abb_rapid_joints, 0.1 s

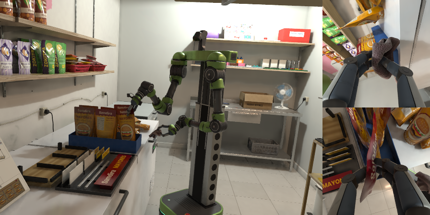R joints -27 29 102 -14 -86 156, 644 -35 1109, 27 -37 -89, -80 -60 1, 0, tips 0 -11 147, 12 3 146, -12 3 147. L joints -80 -17 108 -51 -83 49, 343 -93 940, 93 -37 -7, 10 43 -90, 0, tips 0 11 145, 12 -7 147, -12 -5 147. Torso joints 680. Base. Camera 1457 1576 1477, -55 -82 -17, -83 55 6
T_ROB_R: MoveAbsJ [-26.9,29.1,102.1,-13.7,-86.1,155.6], vmax, fine, tool0;
T_ROB_R: g_MoveTo 0.0;
T_ROB_R: Set_thumb [0.0,-10.6,146.6];
T_ROB_R: Set_index [11.5,3.1,145.7];
T_ROB_R: Set_middle [-11.5,2.9,147.4];
T_ROB_L: MoveAbsJ [-80.3,-17.4,108.0,-50.7,-82.7,48.8], vmax, fine, tool0;
T_ROB_L: g_MoveTo 0.4;
T_ROB_L: Set_thumb [0.0,11.4,145.1];
T_ROB_L: Set_index [11.5,-6.8,147.1];
T_ROB_L: Set_middle [-11.5,-5.3,146.9];
Set_torso [680.4];
Set_base [0.0,0.0,0.0];

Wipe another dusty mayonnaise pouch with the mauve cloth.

T_ROB_R: MoveAbsJ [-26.8,29.1,104.9,-17.9,-90.1,159.3], vmax, fine, tool0;
T_ROB_R: Set_thumb [0.0,13.2,133.8];
T_ROB_R: Set_index [11.5,-12.2,138.4];
T_ROB_R: Set_middle [-11.5,-13.7,137.9];
T_ROB_L: MoveAbsJ [-80.4,-17.3,108.0,-50.7,-82.8,48.9], vmax, fine, tool0;
T_ROB_L: g_MoveTo 0.0;
T_ROB_L: Set_thumb [0.0,-10.3,133.8];
T_ROB_L: Set_index [11.5,13.2,136.9];
T_ROB_L: Set_middle [-11.5,12.9,138.1];
